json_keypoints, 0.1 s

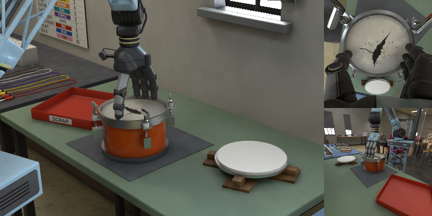R 699 0 964, 1 0 -100, 99 10 1, 145, tips 0 -86 176, 30 82 178, 0 82 178, -30 83 178. Camera -557 -877 1555, 79 49 -37, 52 -86 -3
{"arm": {"points": [697.7, -0.4, 1083.6, 617.4, -8.8, 962.4, 781.4, 7.8, 964.7], "thumb": [0.0, -85.9, 176.4], "index": [30.3, 82.5, 178.2], "middle": [0.0, 82.2, 178.4], "ring": [-30.3, 82.9, 178.2]}}

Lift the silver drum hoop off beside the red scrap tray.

{"arm": {"points": [697.7, -0.4, 1075.4, 618.1, -8.6, 954.2, 780.9, 7.7, 956.7], "thumb": [0.0, -85.9, 175.4], "index": [30.3, 82.5, 177.2], "middle": [0.0, 82.2, 177.4], "ring": [-30.3, 81.9, 178.2]}}
